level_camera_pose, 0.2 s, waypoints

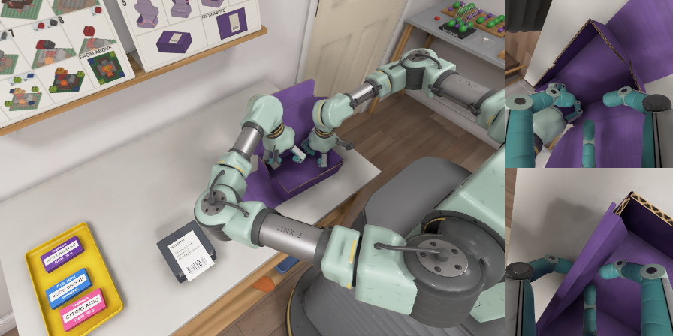R 258 802 648, 11 99 12, -83 16 -54, 36, tips 0 -32 134, 19 14 131, -18 12 132. L 126 701 565, 37 92 14, -85 39 -35, 44, tips 0 30 133, 26 -15 133, -26 -15 132. Base. Camera 1624, 2 80 59, 100 -2 0
R564700412511599512417516446036t500500500i500500500m500500500 L532675391537592514415539465044t500500500i500500500m500500500 B500500500

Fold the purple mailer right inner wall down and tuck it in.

R564701412511599511418516445034t500504499i501498501m499499501 L537687398508599515401509493044i500500499
